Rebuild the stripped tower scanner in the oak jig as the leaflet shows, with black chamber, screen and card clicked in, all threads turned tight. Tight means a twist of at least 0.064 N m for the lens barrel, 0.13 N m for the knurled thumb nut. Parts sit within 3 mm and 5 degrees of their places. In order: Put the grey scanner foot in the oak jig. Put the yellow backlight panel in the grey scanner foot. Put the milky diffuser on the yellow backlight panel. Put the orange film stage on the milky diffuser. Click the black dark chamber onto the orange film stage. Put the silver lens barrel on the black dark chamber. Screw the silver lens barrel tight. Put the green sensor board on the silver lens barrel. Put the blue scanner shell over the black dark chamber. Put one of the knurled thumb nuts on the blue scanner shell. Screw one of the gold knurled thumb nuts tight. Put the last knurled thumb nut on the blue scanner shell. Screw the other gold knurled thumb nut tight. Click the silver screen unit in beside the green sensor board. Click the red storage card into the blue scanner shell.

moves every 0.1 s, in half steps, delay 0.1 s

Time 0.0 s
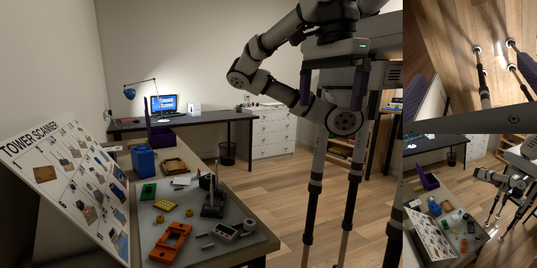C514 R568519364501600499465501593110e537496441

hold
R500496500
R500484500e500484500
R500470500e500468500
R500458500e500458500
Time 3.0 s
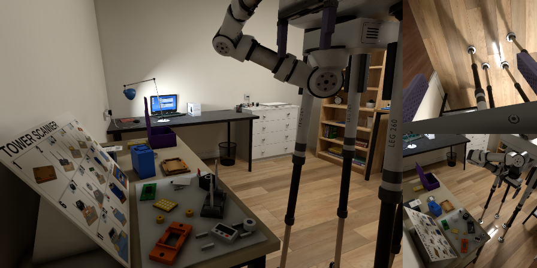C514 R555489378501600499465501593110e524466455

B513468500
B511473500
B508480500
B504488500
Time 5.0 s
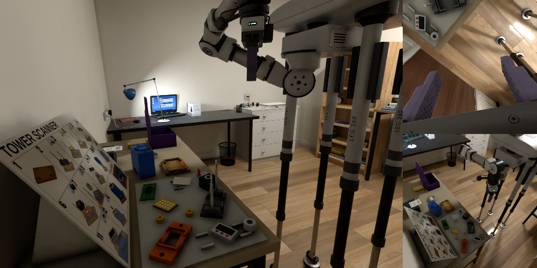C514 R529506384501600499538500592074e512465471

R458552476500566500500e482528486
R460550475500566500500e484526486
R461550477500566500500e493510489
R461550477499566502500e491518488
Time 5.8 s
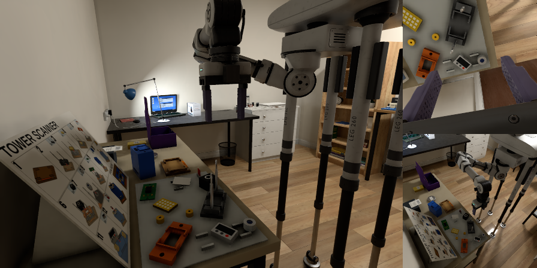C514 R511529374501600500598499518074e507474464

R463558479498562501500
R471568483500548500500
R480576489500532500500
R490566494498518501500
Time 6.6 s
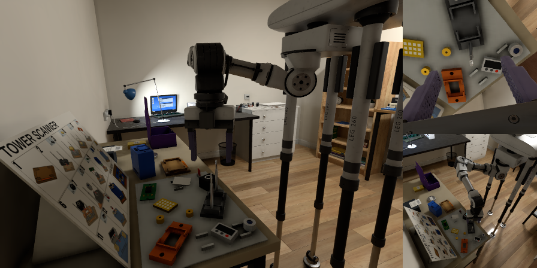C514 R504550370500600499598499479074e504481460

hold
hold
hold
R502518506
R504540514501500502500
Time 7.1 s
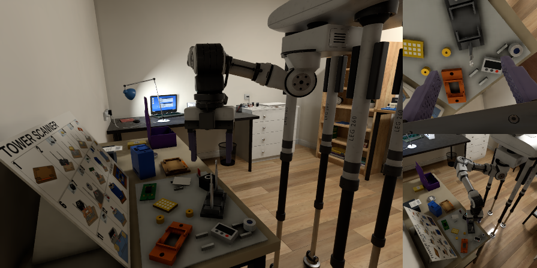C514 R504552371501600499598499478074e504482461

R505562519
R506578523
R506586523498498501500
R503586520
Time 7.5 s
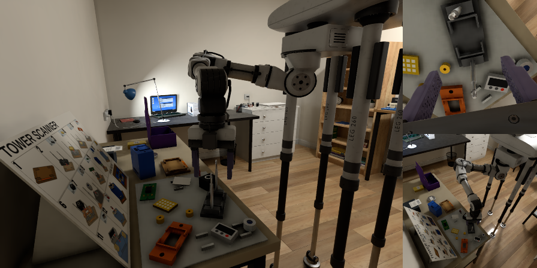C514 R506567375500600499598500479074e503489464

R501582512
R501574504
R500558500
R500540500
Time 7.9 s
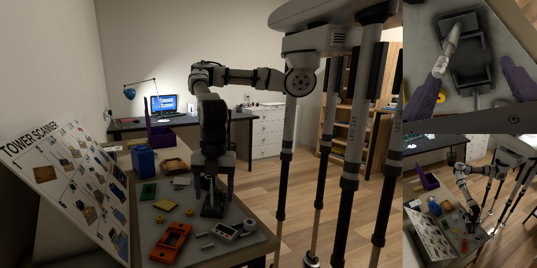C514 R506583377499600499598500480074e501497463

R500520500
R500508500
hold
hold
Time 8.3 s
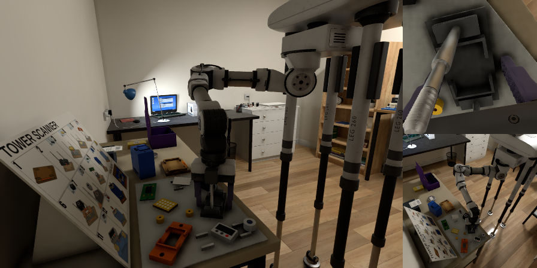C514 R506586377499600499598500479074e501498463

hold
R500498500500500500460
R500500500500500500460
R500500500500500500460
R500500500500500500460
R500500500500500500490
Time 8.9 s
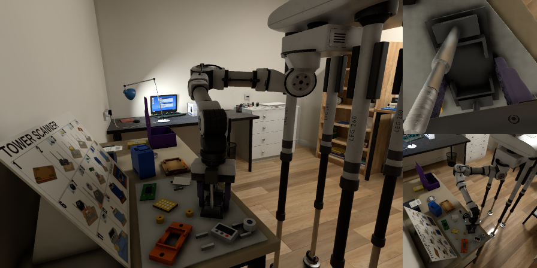C514 R506586377499600499598500479058e501498463

R500500500500500500490
R498486501500500500490
R499462502
R494440516500498500500
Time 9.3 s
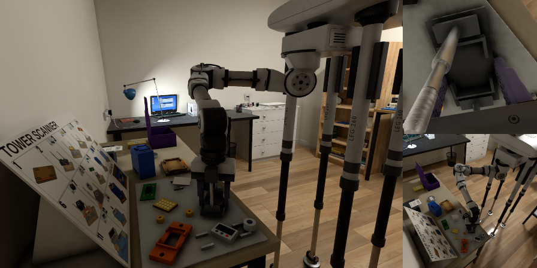C514 R506583377499600499598500479057e502496464

R481428538500492500500
R469440562500486500500
R456468584502482499500
R451492596502478499500e530500589
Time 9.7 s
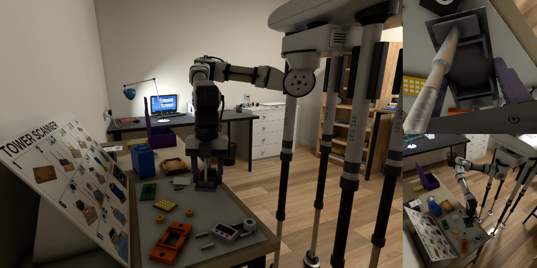C514 R499571390499600499599501489057e506489477

R447500599500478500500
R447502599500478500500
R447500599500478500500
R449500596500478500500
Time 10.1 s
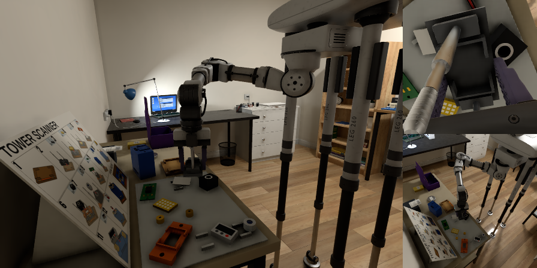C514 R488571411500600498600500505057e514490496

R449500596500478500500
R449502598502478501500
R447502599502478501500
R450506594500478500500
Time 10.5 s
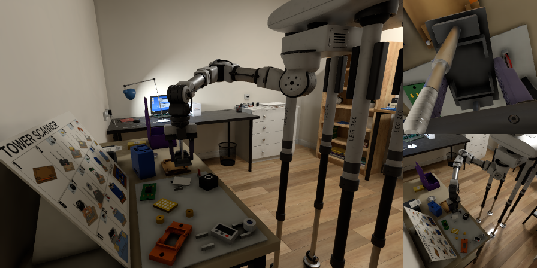C514 R479572430499600499598501520057e521490506

R453514589500480500500
R465524569500486500500
R479534539501492502500
R491532513
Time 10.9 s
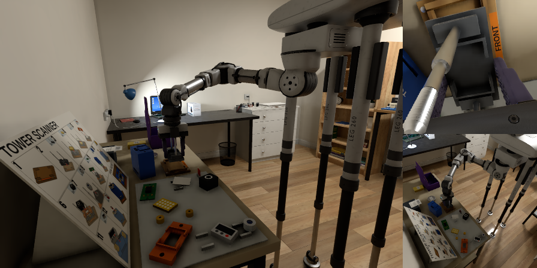C514 R470576447500600498595501532057e528493514

R499518502502498499500
R500504500
R500500500500500500500
hold
hold
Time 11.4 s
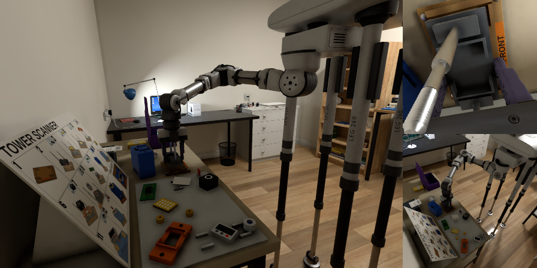C514 R470579448500600499594501533057e527496514

R504508499
R506518498
R504520499
R500516500
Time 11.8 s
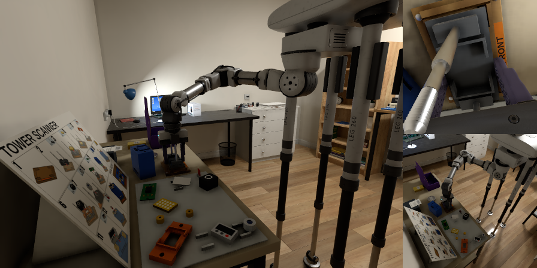C514 R471582448500600499594501533057e527497514

R500512500
R500512500
hold
hold
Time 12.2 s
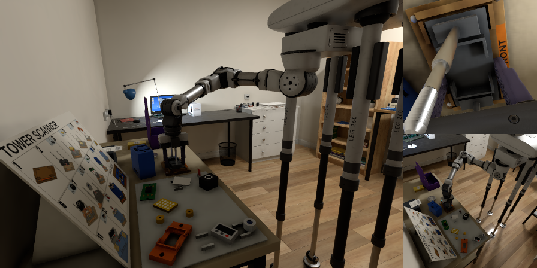C514 R471585448500600499594501533057e527498513

hold
R500502500500500500510
hold
hold
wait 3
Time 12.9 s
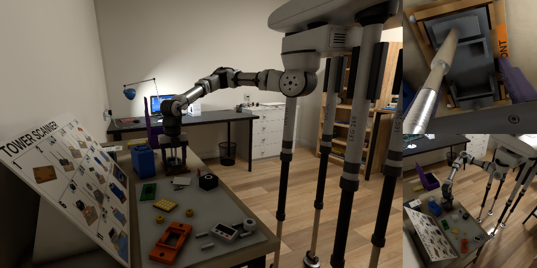C514 R471585448500600499594500533067e527499513

R501488502
R501466502
R501442496500498500500
R502424483500494500500
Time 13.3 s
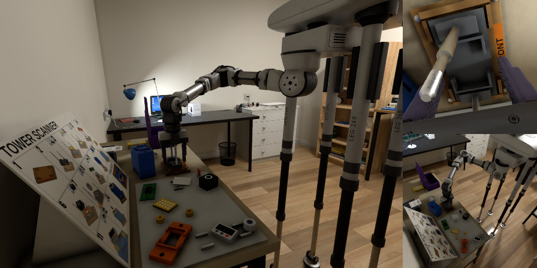C514 R471578448500600499594501534067e528495514

R504434460502488501500
R505466426504480501500
R506492405504474501500
R506502397502474501500
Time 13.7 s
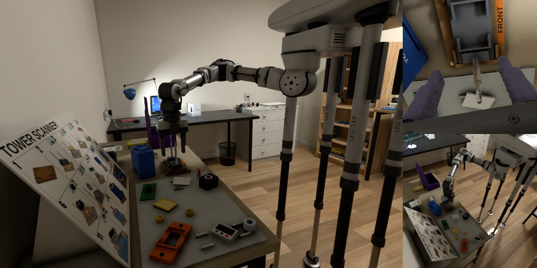C514 R471569436499600501590500544067e524490509

R508502398502474501500
R508502398503472503500
R506504399503472503500
R506504399503472503500
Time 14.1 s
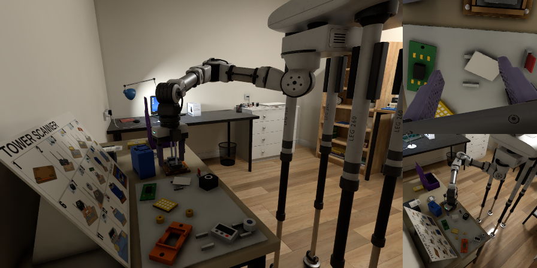C514 R473570414497600503579501561067e513490494

R506502399503472503500
R506502397503472503500
R507502401503474503500
R507502407501476504500
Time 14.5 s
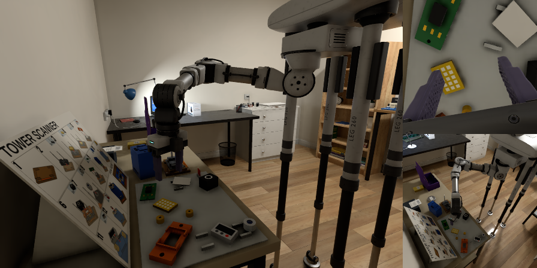C514 R474570392494600505564500577067e505492475

R504508429501480502500
R503520458501488502500
R501522481
R500512492498498501500
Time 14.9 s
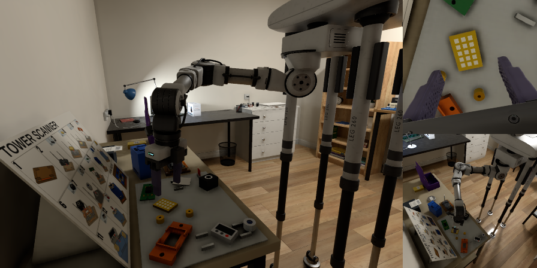C514 R474574379492600505555500584067e501494461

R499504498
hold
hold
hold
R493512504500500500487
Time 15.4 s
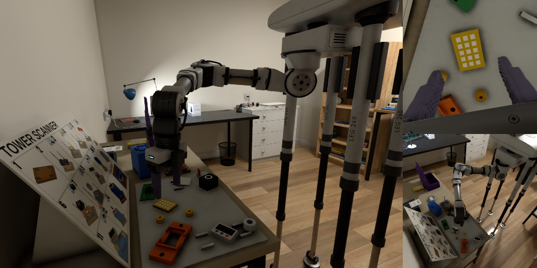C514 R474574379492600504554501584067e501495461

R486526508
R486540508
R491548504
R497542503502500499500
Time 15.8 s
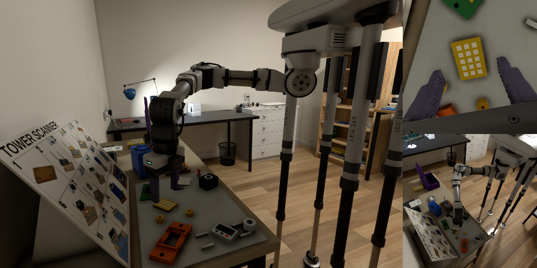C514 R472581380492600504554500584054e501499461

R500530500
R500516500
hold
hold
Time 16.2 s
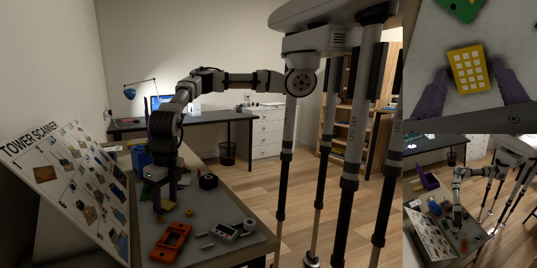C514 R472586380493600505554500584054e501501460

hold
R500500500500500500494
hold
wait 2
R500500500500500500494
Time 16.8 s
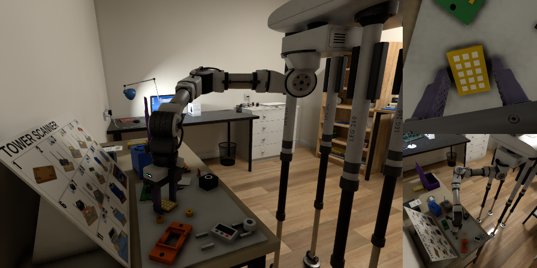C514 R472586380493600505554500584048e501501460

hold
R500500500500500500494
hold
R500500500500500500494
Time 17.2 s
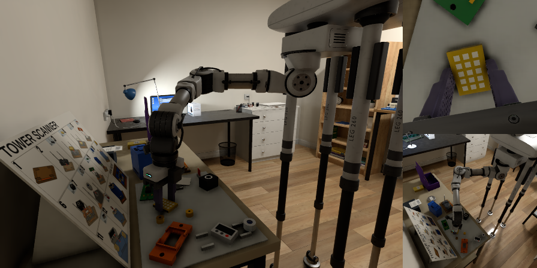C514 R472586380493600505554500584040e501501460

hold
R499488502500500500494
R499466504500502500500
R499446519498506501500
R500432539498510501500
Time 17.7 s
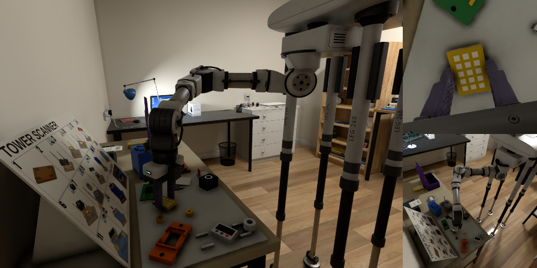C514 R472583381493600505555500584039e501499461

R498430563498516501500
R499440581498522499500e522466577
R497450590498526499500e529472585
R495452592498526499500e534470582
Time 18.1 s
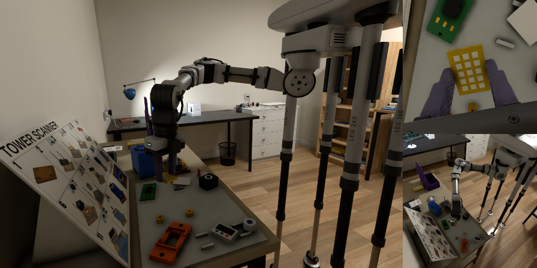C514 R471569393493600504564502577039e505491474

R495452592500524500500e537472577
R498452594500524500500e543470576
R497452592498526501500
R495452592498526501500
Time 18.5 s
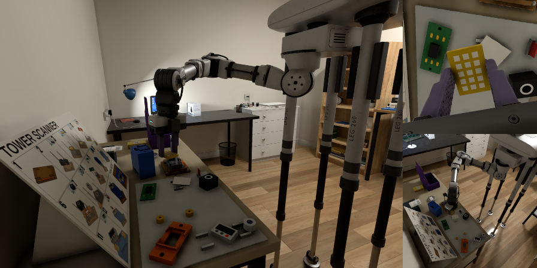C514 R471558413493600504577503563039e513485491

R496454594498526501500
R496456594498526501500
R496476594498526501500
R495506590498524501500
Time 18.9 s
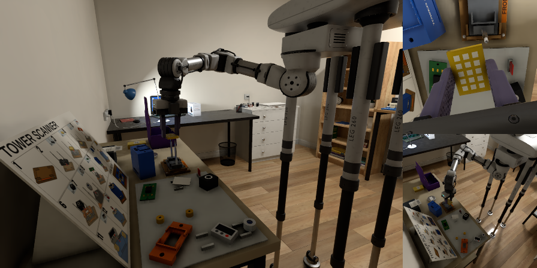C514 R470548434493600503588505547039e525479506

R497546573498520501500
R497578544500512500500
R497596519500506500500
R498598507
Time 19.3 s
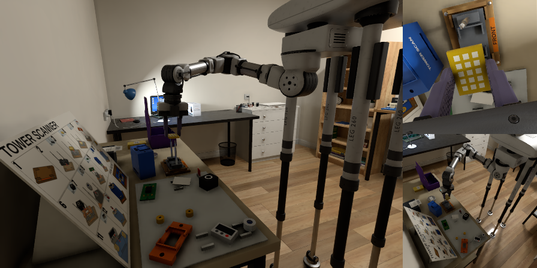C514 R470559450493600503594505533039e531485515

R499584502
R500562500
R499538498
R500516500
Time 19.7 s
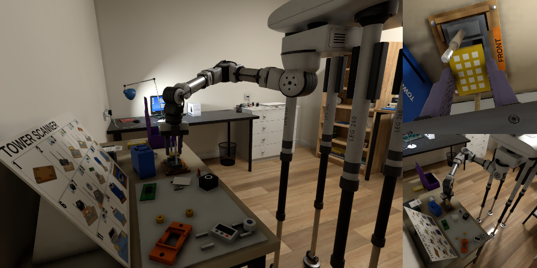C514 R470575450493600503594505532039e529492515

R500504500
hold
hold
hold
R500506500
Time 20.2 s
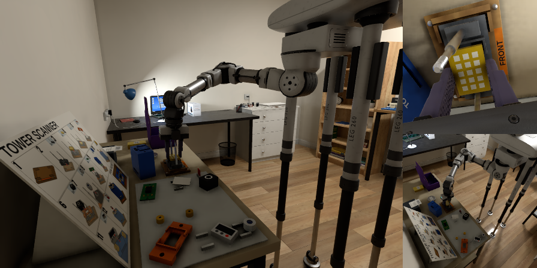C514 R470577450493600503594506533039e529493515

R500512500
R499512498
R500508500
R501504504
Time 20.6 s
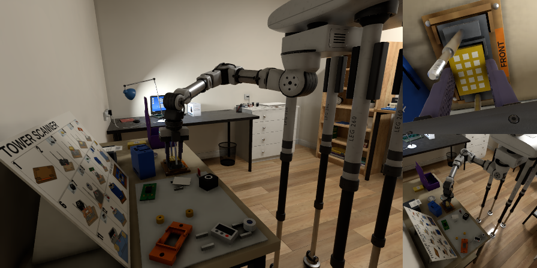C514 R470579450493600503594506533039e529494515

R502502506
R503502503
R503502503
R501502502502500499500
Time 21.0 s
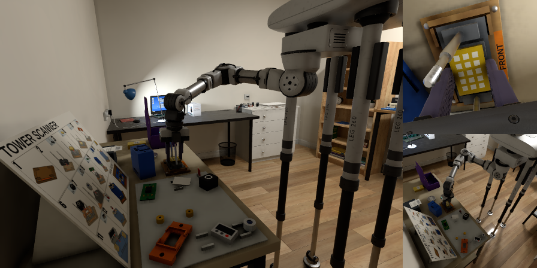C514 R470579450493600503594506533039e529494515

R500506500503500497500
R499512498507500494500
R499518496509500494500
R499512496507500496500
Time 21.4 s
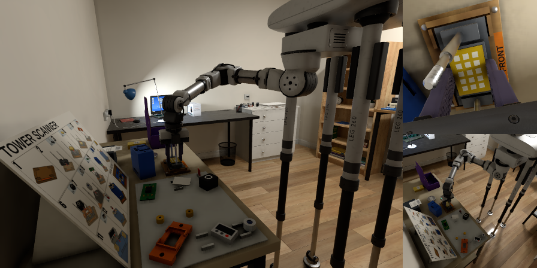C514 R470581450496600506594502533039e527494513

R500504500
hold
hold
R500502500500500500510
hold
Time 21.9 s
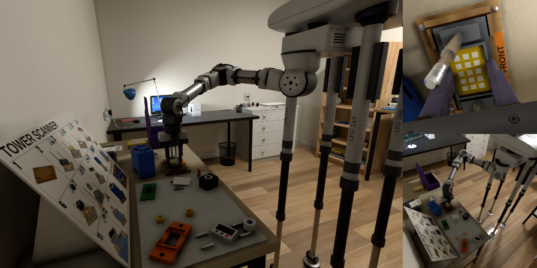C514 R470582450497600508594500533039e525495512

hold
hold
hold
hold
R499486498
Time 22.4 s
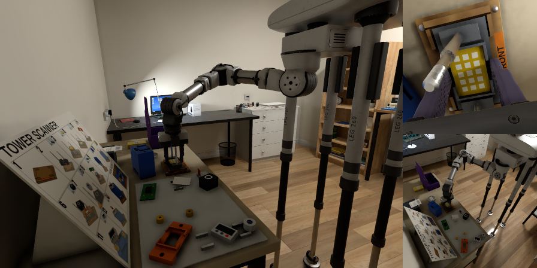C514 R470583450497600508594500533049e525495512

R499462498
R504440491502492499500
R512426474503476497500
R519440454505460497500
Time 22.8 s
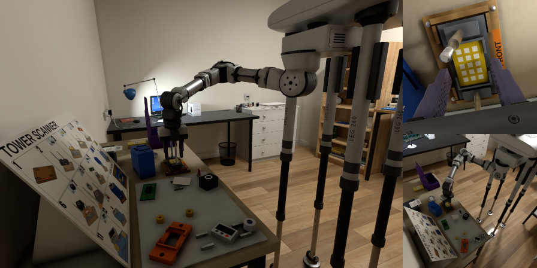C514 R470575449497600509594500535049e526491511

R524472436509444496500
R530498424511434495500
R529506422511432495500
R529506422512432497500
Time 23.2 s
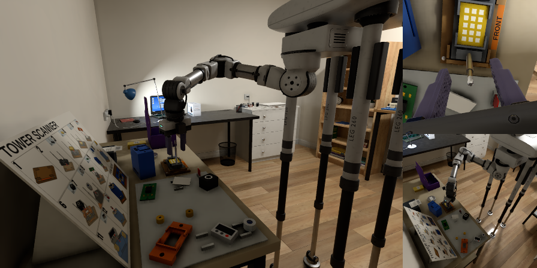C514 R475567436496599513573494568049e521485504

R529506420513432501500
R528506424511436501500
R523506432509442502500
R518512450507456502500
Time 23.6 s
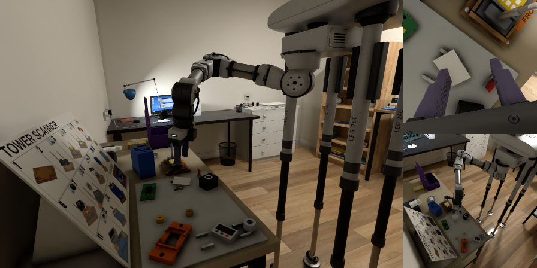C514 R481569419488598518531486594049e513485491

R509522471502474501500
R505524486500488500500
R502514493
hold
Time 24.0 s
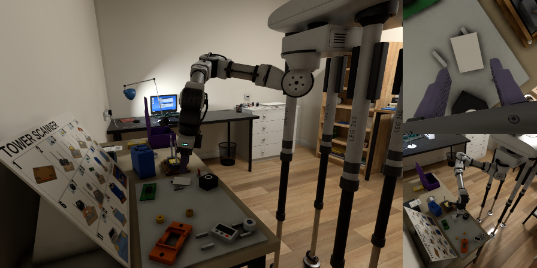C514 R483573412483597518509483598049e509486485

hold
hold
R500500500500500500496
R500500500
R494506502
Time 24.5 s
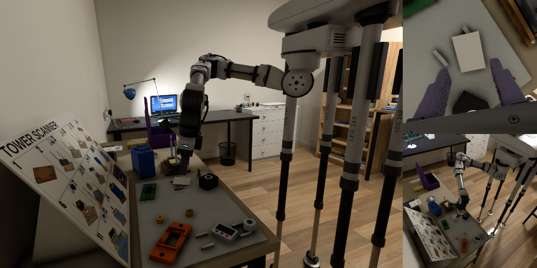C514 R483573411483597518509483598049e509486484

R487518506
R483532507
R487544507
R494546508
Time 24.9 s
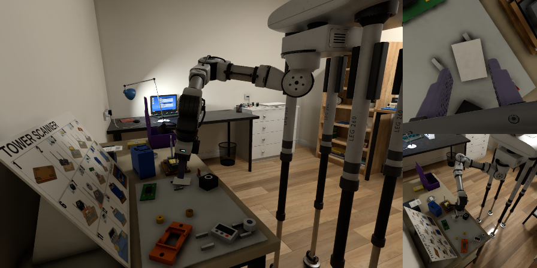C514 R481578412483597518509483598045e509488484

R498534507500502500500e496526501
R499520504
R501510502500500500500
R500504500
